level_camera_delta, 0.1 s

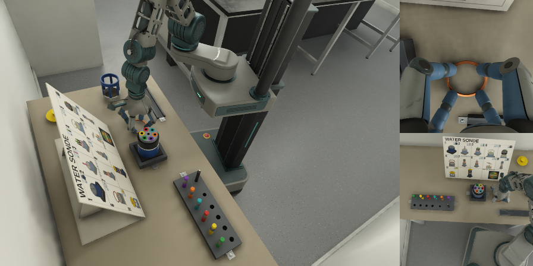R -127 799 691, 0 100 0, 20 0 98, 54, tips 0 -36 156, 36 0 157, 0 37 156, -36 0 156. Camera 819, 13 76 64, 99 -16 0

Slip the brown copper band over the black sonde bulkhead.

R500472500500500500485t500507498i488500496m500488496r512500496
